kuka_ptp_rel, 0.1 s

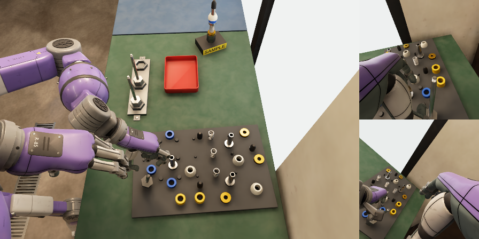R joints 135 30 -65 118 -96 111 -97, 417 -46 381, 0 0 -100, 100 0 0, 96, tips 15 -12 123, 21 106 124, 4 106 125, -13 107 122. L joints 91 38 -67 120 47 -82 85, 495 24 137, -5 -34 -94, -100 -6 8, 28, tips 16 -17 107, 16 -77 107, 6 -44 75, -10 -40 66. Torso joints 437. Base. Camera 564 -236 806, 5 51 -86, 98 -17 -4

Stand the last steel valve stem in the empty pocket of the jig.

L: PTP_REL {A1 0.61, A2 0.00, A3 -0.90, A4 -1.25, A5 1.28, A6 -0.68, A7 -3.68}
L: GRIP(28.6)
